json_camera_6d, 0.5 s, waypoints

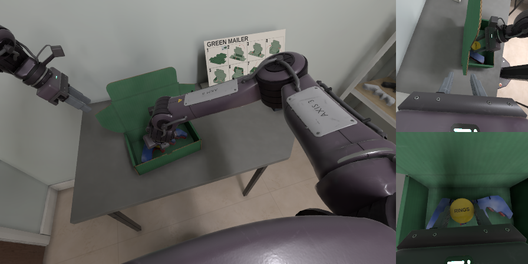R -161 34 729, -26 19 95, 86 -41 32, 54. L -365 -89 576, 44 44 78, 44 65 -62, 40. Base. Head -17 53. Camera 650, 0 -60 -80
{"right": {"position": [-0.161, 0.034, 0.729], "rotation": [-0.446, -0.893, 0.052, 0.856, -0.409, 0.316], "gripper": 0.054}, "left": {"position": [-0.365, -0.089, 0.576], "rotation": [0.781, -0.617, -0.096, 0.440, 0.653, -0.617], "gripper": 0.040}, "base": [0.000, 0.000, 0.000], "head": [-0.301, 0.920]}

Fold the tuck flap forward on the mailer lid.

{"right": {"position": [-0.160, 0.034, 0.730], "rotation": [-0.439, -0.897, 0.054, 0.861, -0.402, 0.312], "gripper": 0.071}, "left": {"position": [-0.365, -0.089, 0.576], "rotation": [0.782, -0.616, -0.094, 0.440, 0.652, -0.617], "gripper": 0.040}, "base": [0.000, 0.000, 0.000], "head": [-0.301, 0.920]}
